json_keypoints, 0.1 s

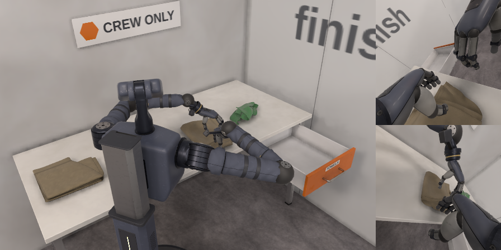R 440 -172 917, 14 9 -99, 82 55 17, 54, tips 15 12 125, 21 81 126, 4 82 126, -13 81 121, -27 84 109. L 575 -99 918, 6 -16 -98, -37 91 -18, 53, tips 15 -12 124, 21 -81 125, 4 -81 125, -13 -81 121, -27 -84 109. Base. Camera -883 -626 1877, 78 36 -51, 40 -92 -4
{"right": {"points": [423.2, -183.7, 1035.6, 409.8, -192.7, 911.1, 470.3, -152.3, 923.5], "thumb": [14.9, 12.4, 124.9], "index": [21.1, 81.0, 125.6], "middle": [4.2, 81.5, 125.5], "ring": [-12.7, 81.5, 121.3], "little": [-27.1, 83.8, 109.1]}, "left": {"points": [567.1, -79.4, 1036.2, 561.1, -65.5, 911.6, 588.2, -132.6, 924.5], "thumb": [14.7, -12.4, 124.1], "index": [20.9, -80.7, 125.1], "middle": [3.8, -81.0, 125.1], "ring": [-12.9, -81.3, 121.4], "little": [-27.2, -83.8, 109.3]}, "base": [0.0, 0.0, 0.000]}

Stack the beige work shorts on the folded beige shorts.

{"right": {"points": [433.1, -162.0, 1033.1, 419.4, -168.8, 908.4, 485.3, -137.0, 921.6], "thumb": [15.0, 12.8, 124.8], "index": [21.1, 80.8, 125.6], "middle": [4.2, 81.8, 125.6], "ring": [-12.6, 81.2, 121.4], "little": [-27.0, 84.2, 109.1]}, "left": {"points": [575.5, -50.2, 1033.4, 568.7, -36.4, 908.7, 599.6, -102.3, 921.7], "thumb": [14.8, -12.5, 124.1], "index": [20.9, -80.5, 125.2], "middle": [3.8, -80.7, 125.1], "ring": [-12.8, -81.1, 121.4], "little": [-27.1, -83.8, 109.3]}, "base": [0.0, 0.0, 0.001]}
